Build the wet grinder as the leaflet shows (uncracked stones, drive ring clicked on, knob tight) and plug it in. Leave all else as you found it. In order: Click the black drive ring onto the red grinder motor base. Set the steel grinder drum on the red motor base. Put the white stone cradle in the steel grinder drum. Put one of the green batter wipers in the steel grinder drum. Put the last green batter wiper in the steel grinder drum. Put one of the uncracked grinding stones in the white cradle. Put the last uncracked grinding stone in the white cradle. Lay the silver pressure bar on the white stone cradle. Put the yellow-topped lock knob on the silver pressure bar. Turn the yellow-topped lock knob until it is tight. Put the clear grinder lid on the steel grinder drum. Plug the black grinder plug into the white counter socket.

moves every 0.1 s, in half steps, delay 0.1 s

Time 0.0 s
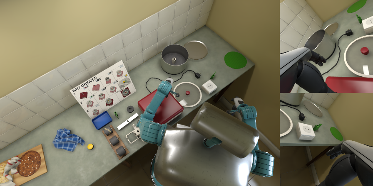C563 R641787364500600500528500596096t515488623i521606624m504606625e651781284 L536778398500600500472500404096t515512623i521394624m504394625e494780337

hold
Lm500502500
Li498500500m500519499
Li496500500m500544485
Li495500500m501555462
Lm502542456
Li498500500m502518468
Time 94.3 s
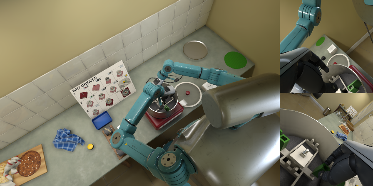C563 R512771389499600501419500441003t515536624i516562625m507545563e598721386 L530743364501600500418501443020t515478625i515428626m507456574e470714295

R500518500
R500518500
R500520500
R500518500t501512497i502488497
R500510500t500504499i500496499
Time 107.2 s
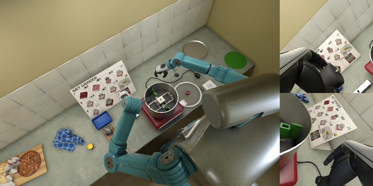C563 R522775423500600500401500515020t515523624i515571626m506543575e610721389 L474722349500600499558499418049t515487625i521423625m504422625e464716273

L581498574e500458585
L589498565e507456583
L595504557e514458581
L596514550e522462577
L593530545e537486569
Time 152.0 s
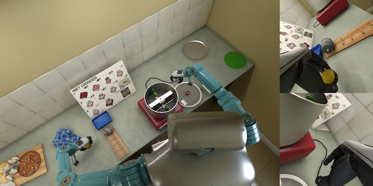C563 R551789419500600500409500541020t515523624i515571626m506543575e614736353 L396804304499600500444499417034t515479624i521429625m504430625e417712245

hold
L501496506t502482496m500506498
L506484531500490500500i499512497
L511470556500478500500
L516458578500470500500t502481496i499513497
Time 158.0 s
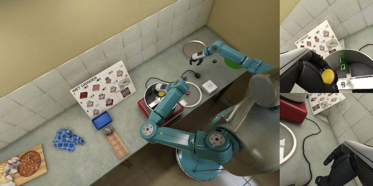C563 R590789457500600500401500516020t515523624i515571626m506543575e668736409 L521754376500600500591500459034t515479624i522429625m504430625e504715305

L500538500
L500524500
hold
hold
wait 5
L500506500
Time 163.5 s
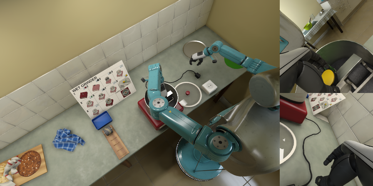C563 R590789457500600500401500516020t515523624i515571626m506543575e668736409 L521767374500600500450500587049t516486624i520422626m504422625e514701331

L500500500500490500500t499499500i501500500e497494497
L502500501500468500500t500498500e490496490
L499498502500444500500
L499500502500422500500
L502500501501406498500
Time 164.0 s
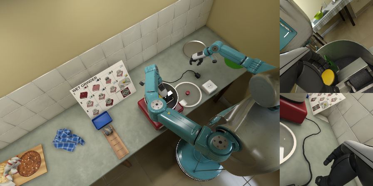C563 R590789457500600500401500516020t515523624i515571626m506543575e668736409 L521767375500600500427500568048t516485624i521422626m504422625e512701329

L503500500501398498500e454506421
L501500498500396500500
L502500501500396500500
L502500501501396498500e465496404
L502498501503398500500
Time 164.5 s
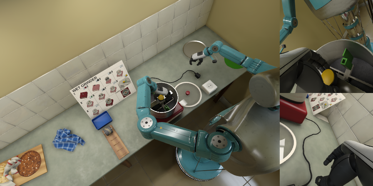C563 R590789457500600500401500516020t515523624i515571626m506543575e668736409 L522767375499600499402499480048t516485624i521422626m504422625e501703308

L500498500503402500500
L499500502501410498500
L500500503501418498500
L502500501503424500500
L503500500501426498500
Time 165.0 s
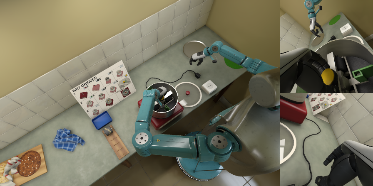C563 R590789457500600500401500516020t515523624i515571626m506543575e668736409 L521767376500600499450499413048t516485624i521422626m504422625e496699289

L502498501501428498500
L500500503500424500500
L500500503500418500500
L497498503502412501500
L496500502502404501500
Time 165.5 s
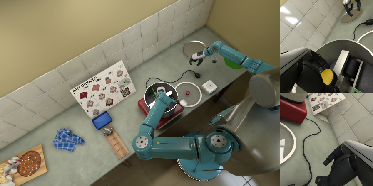C563 R590789457500600500401500516020t515523624i515571626m506543575e668736409 L522767376501600499519499402048t516485624i521422626m504422625e497702286

L496500502500400500500
L499500502500404500500e523534570
L499500502499418502500
L498500499499438502500
L500502497499460502500t499495500i500505500m500505500
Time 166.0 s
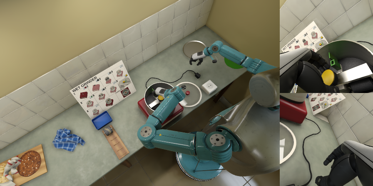C563 R590789457500600500401500516020t515523624i515571626m506543575e668736409 L521766376501600501585500448048t516485624i521422626m504422625e502712299

L500502500499482502500t499489500i500511500m500510500
L500502500497494500500t500492499i499505499m500502500
Lt502481496i499511498m500504499
Lt503469490i499518494m500507497
Lt503465487i499522493m500510496
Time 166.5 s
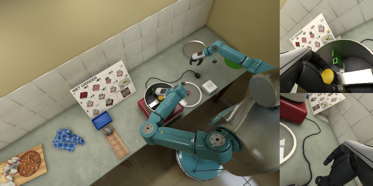C563 R590789457500600500401500516020t515523624i515571626m506543575e668736409 L521767376500600500591500459035t515478624i521428625m504428625e504714304

L497500500500510500500t504464486i499524492m501512496
L497500500500532500500t504464487i499524492
L497500500500556500500m501511497
L499500502500580500500t503465487e472464439
L499500502500596500500t502467489i499522494m500509498
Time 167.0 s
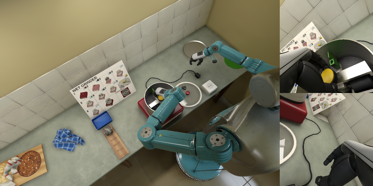C563 R590789457500600500401500516020t515523624i515571626m506543575e668736409 L521767376500600500576500434033t515478624i521429625m504429624e502712299

L500500500500602500500t502469490i499520495
L500500500501602498500t502470491i499519495m501508498
L501502498501594498500t502472492i500518495m501507498e485442477
L503502500501586498500t501474492i500517495e487428507
L502500501501576498500t501475493i499516496m501507498e491430524
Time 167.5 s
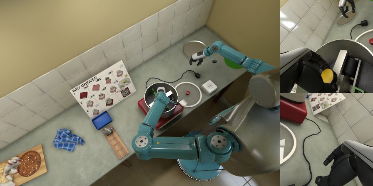C563 R590788457500600500401500516020t515523624i515571626m506543575e668736409 L522767375500600499496499400033t515478624i522429625m504429625e496700286

L500500500501566498500t502476493i499515496
L499500502500562500500
L499500502500566500500
L502500501501572498500t501474493i499517496
L502500501501580498500t501473492i498517495
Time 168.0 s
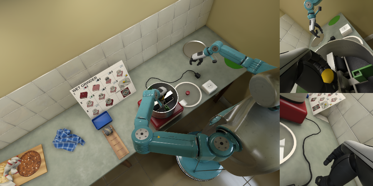C563 R590789457500600500401500516020t515523624i515571626m506543575e668736409 L521767375500600500438500422033t516478624i522429625m504429625e495692291

L502500501500590500500e515520564
L503500500500598500500
L500500500500604500500
L500500500500606500500e537508597
L500500500499606502500
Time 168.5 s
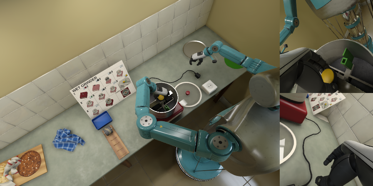C563 R590789457500600500401500516020t515523624i515571626m506543575e668736409 L521767375500600501400500498033t516478624i521429625m504429625e500698308

L500500500499604502500
L501500498499598502500e546494576
L501500498499592502500
L500500500499574502500
L501500498499552502500
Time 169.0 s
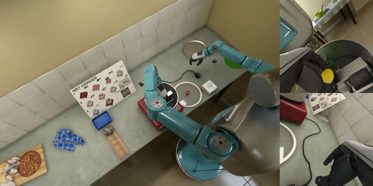C563 R590789457500600500401500516020t515523624i515571626m506543575e668736409 L521767375501600501435500576033t516478624i521429625m504429625e512698329

L501500498499528502500
Lt500472491i500518495m501508497
L501500498499502502500
hold
Lt500477494i499514496m500506498
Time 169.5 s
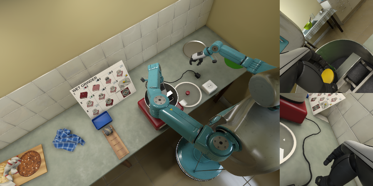C563 R590789457500600500401500516020t515523624i515571626m506543575e668736409 L521767375501600500450500587033t515478624i522429625m504429625e514698333

Lt500491498i499505499m500503499
Lt500501500i499499500m500499500
Lt500501500i500499500
Lt500501500i500498500m500498500
Lt500501500i500498500m500497500
Lt500505500i500495500m500495500
Lt500506500i499495500m500495500
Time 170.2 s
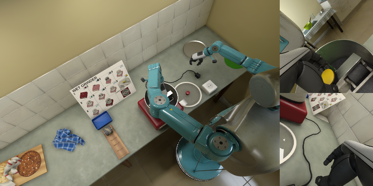C563 R590789457500600500401500516020t515523624i515571626m506543575e668736409 L521767375500600500450500587039t515481624i522427625m504427625e514698333

Lt500504500
Lt500501500
L500500500500498500500t500499500
L500500500500482500500
L500500500500458500500
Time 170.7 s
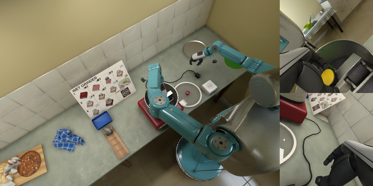C563 R590789457500600500401500516020t515523624i515571626m506543575e668736409 L521767375500600500449500586048t515486624i521422625m504422625e514698332

L500500500500434500500e476500470
L500500500500416500500
L502498501500406500500
L503500500501402498500e452502422
L503500500501400498500
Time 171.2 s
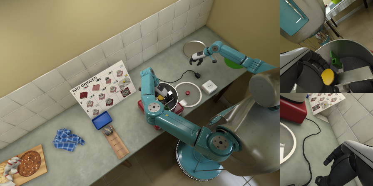C563 R590789457500600500401500516020t515523624i515571626m506543575e668736409 L521767375499600500408500540048t515485624i521422625m504422625e507699322

L502498501501398498500
L502498501501398498500e467488411
L502500501501400498500
L502500501501408498500
L500500500500418500500e486464450
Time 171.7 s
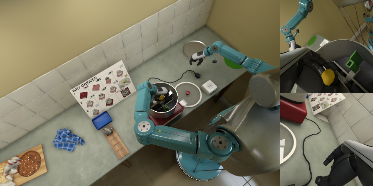C563 R590789457500600500401500516020t515523624i515571626m506543575e668736409 L521767375500600499414499449048t515485624i521422625m504422625e497696299

L499498502502426501500
L502498501503434500500
L503500500501440498500
L503500500500446497500e500508484
L502500501501454498500
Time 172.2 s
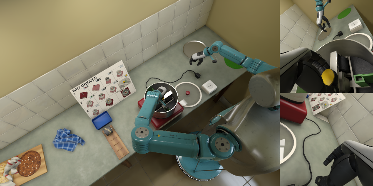C563 R590789457500600500401500516020t515523624i515571626m506543575e668736410 L522767375500600500464500407048t515485624i521422625m504422625e495687291

L499500502500464500500t500495500i500504500m500504500
L499500502500480500500t500490500i500510500m500509500
Lt500493499i500504500m500501500
Lt501482496i499510498m500504499
Lt503470490i499516495m500507497
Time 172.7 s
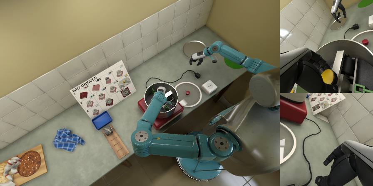C563 R590789457500600500401500516020t515523624i515571626m506543575e668736409 L522767376500600500490500401037t515480625i521428625m504428625e495691288

Lt503465488i499520494m500510497
L500498503500508500500
L500498503500528500500t504465487i499523493m501511497
L500500503500546500500
L500500503500554500500t503465487
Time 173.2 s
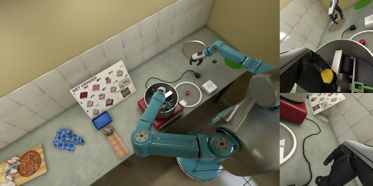C563 R590789457500600500401500516020t515523624i515571626m506543575e668736409 L522767375500600500481500402033t515477624i521429625m504428624e495690289

L499500502502558501500e501512514
L499500502502564501500t502468489i500520494m500510498
L499500502500576500500t501469490i500519495m500509498
L500500503501588498500t501470491i499518495
L500500503501594498500t501472491m501508497
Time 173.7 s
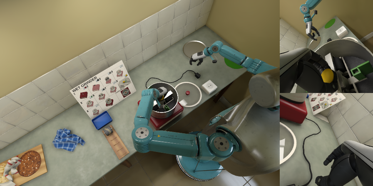C563 R590789457500600500401500516020t515523624i515571626m506543575e668736410 L521767375499600499431499428033t516477624i522430625m504429625e496693294

L500500503500598500500t501473492i499517496m501508498
L500500503500600500500t500474492i499516496m501507498e532512593
L502500501500602500500
L502500501500602500500t500475493
L502500501500600500500e546496589
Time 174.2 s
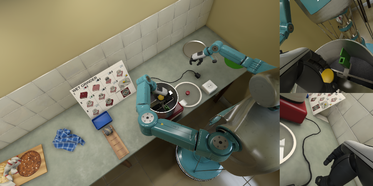C563 R590788457500600500401500516020t515523624i515571626m506543575e668736409 L521767375500600500400500509033t516477624i521429625m504428625e503699314

L500500503500600500500
L499500502500600500500i499515496
L499500502499594502500
L499500502499584502500t500474492i499516495e529486537
L500500500500566500500
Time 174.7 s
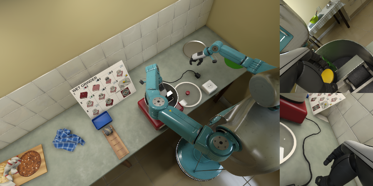C563 R590789457500600500401500516020t515523624i515571626m506543575e668736409 L520767375500600500446500584033t515478624i521429625m504428625e514698332

L500500500500546500500t501473491i500517495m501509497
L500500500500524500500t501472491
Lt502471491i499518495
L500500500500502500500m500509497
hold
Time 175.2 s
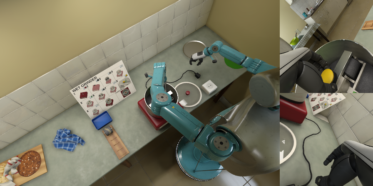C563 R590789457500600500401500516020t515523624i515571626m506543575e668736409 L520767375500600500479500598033t515477624i522430625m504428625e516696335

hold
Lt501478494i500513497m501507498
Lt500493498i500505499m500502499
Lt500501500i500499500m500499500
Lt500501500m500499500
Lt500501500i500498500m500498500
Lt500502500i500498500m500498500
Lt500506500i500494500m500494500
Lt500506500i500494500
Lt500504500i500497500m500497500
Lt501501500i500499500
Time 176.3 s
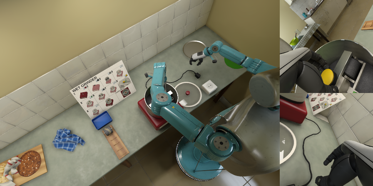C563 R590789457500600500401500516020t515523624i515571626m506543575e668736409 L520767375500600500479500598047t514484624i521423625m504422625e517696335

L500500500500496500500
L501500498500478500500
L501500498500458500500
L501500498500434500500
L501500498498416499500e476506470
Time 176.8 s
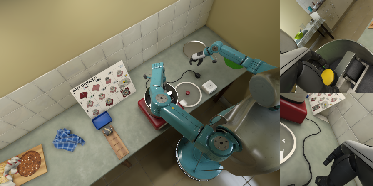C563 R590789457500600500401500516020t515523624i515571626m506543575e668736409 L521767375500600500464500593048t515485624i521422625m504421625e516697334

L501500498498408499500
L502498501500404500500
L503500500501402498500e453502428
L503500500501402498500
L503500500500402500500
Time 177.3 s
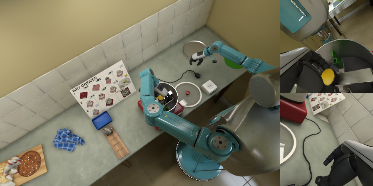C563 R590789457500600500401500516020t515523624i515571626m506543575e668736409 L521767375500600500406500534048t515485624i521422625m504421625e506699321

L502500501500402500500e462492410
L502498501503402500500
L502498501503402500500
L502500501501410498500e483478432
L502500501501420498500e489462457
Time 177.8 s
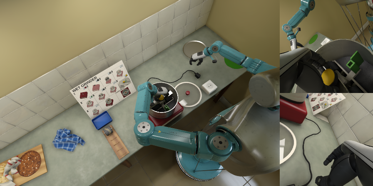C563 R590789457500600500401500516020t515523624i515571626m506543575e668736409 L521767375499600499416499446048t515485624i521422625m504421625e497696298

L502500501502428501500
L502500501502436501500
L503500500501442498500e496492479
L503498500500448497500e499520479
L500500500501454498500
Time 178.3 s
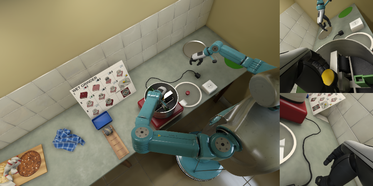C563 R590789457500600500401500516020t515523624i515571626m506543575e668736409 L522767376500600500466500406048t515485624i521422625m504421625e495689291

L499500502503466500500t500494500i500506500m500505500
L499500502t500488500i500511500m500511500
L499498502500496500500t500495500i500503500m500501500
Lt501485497i499507498m501502499
L499500502t502473492i499514496m501504498
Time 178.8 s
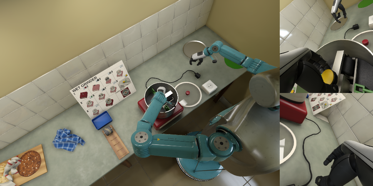C563 R590789457500600500401500516020t515523624i515571626m506543575e668736409 L522767376500600500490500401037t516481625i521429625m504428625e495693288

Lt503464487i499520494m501509497
L500500503500512500500t502466488
L500500503500532500500t502464487i499523493m500511497
L500500503500548500500
L497500503500556500500
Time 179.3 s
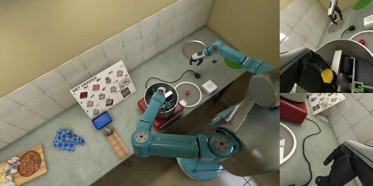C563 R590788457500600500401500516020t515523624i515571626m506543575e668736409 L522767375500600500479500402033t516477624i521429625m504428624e495691288

L497500503500560500500t502465487
L497500503502566501500t502468489i500520494m500509498
L497500503502578501500t502469489i500519494m500508498
L500500503500588500500t501470490i499518495
L500500503501596498500t501471491i499518495
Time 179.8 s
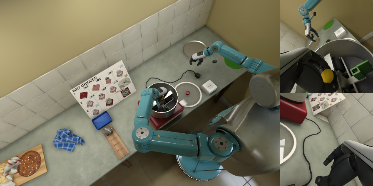C563 R590788457500600500401500516020t515523624i515571626m506543575e668736409 L522767375500600500428499430033t516477624i522430625m504429624e496694294

L500500503501600498500t501472491
L500500503500600500500m501507498e532508593
L500500503500600500500i499517495
L500500503500602500500
L500500503500602500500e549496586
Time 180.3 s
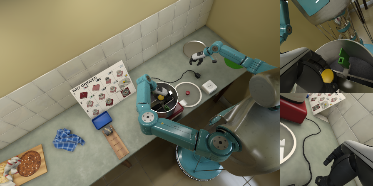C563 R590789457500600500401500516020t515523624i515571626m506543575e668736409 L521767375500600500401500513033t516477624i522429625m504429624e503699315

L500500503500600500500
L500500503500598500500
L500500503500592500500
L502500501499582502500e528486533
L502500501499564502500
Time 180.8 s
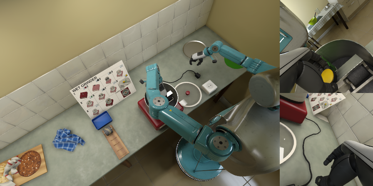C563 R590789457500600500401500516020t515523624i515571626m506543575e668736409 L520767375501600500448500585033t516477624i521429625m504429625e514698332

L500500500500542500500
L500500500500522500500
hold
hold
Lt500481495i500512497m500505498
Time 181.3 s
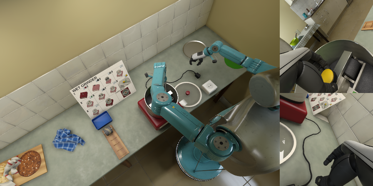C563 R590789457500600500401500516020t515523624i515571626m506543575e668736409 L520767375500600500480500598033t516477624i521429625m504429625e517696335

Lt500496500i500503500m500501500
Lt500501500i500499500m500499500
Lt500501500i500498500m500499500
Lt500501500i500498500m500498500
Lt500501500i500498500m500497500
Lt500507499i500494500m500494500
hold
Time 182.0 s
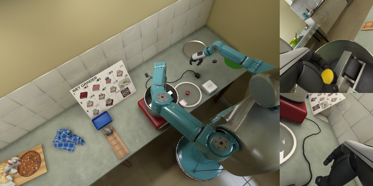C563 R590789457500600500401500516020t515523624i515571626m506543575e668736409 L520767375500600500480500598039t516481624i522427625m504426625e517696335

Lt500504500i500497500m500498500
Lt500500501
L500500500500494500500
L501500498500474500500
L501500498501452498500m500500501
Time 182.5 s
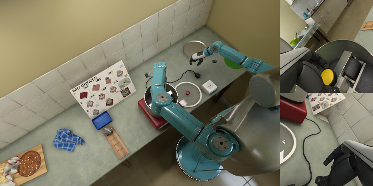C563 R590789457500600500401500516020t515523624i515571626m506543575e668736409 L520767375500600500478500598048t516486625i522422625m504422625e517696335

L501500498501430498500e481506479
L501500498500414500500
L501500498500406500500
L503500500500404500500e457504439
L502498501500402500500
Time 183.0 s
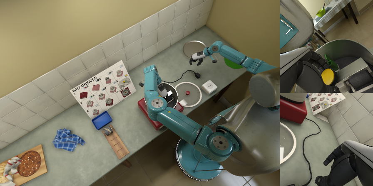C563 R590789457500600500401500516020t515523624i515571626m506543575e668736409 L521767375500600500422500563048t516485625i522422625m504422626e511699328

L502500501501402498500
L503500500501402498500e458498409
L501500498501402498500
L502498501501402498500e470484414
L502500501501404498500
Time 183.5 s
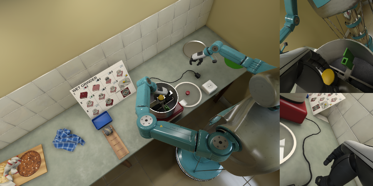C563 R590789457500600500401500516020t515523624i515571626m506543575e668736409 L521767375499600499403499476048t516485625i522422625m504422626e499698306

L502498501503412500500
L502500501502420501500e489460457
L502500501500430500500
L502500501501438498500
L503500500501442498500e498500480
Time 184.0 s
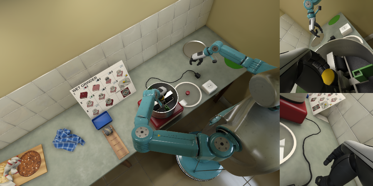C563 R590788457500600500401500516020t515523624i515571626m506543575e668736409 L521767376499600499448499414048t516485625i522422625m504422626e495690292

L503498500501448498500
L499500502501456498500t500498499i500501500m500502499
L499498502500472500500t500493499i500506500m500507499
L499500502500488500500t499492500i500508500m500507500
Lt500489499m500503500
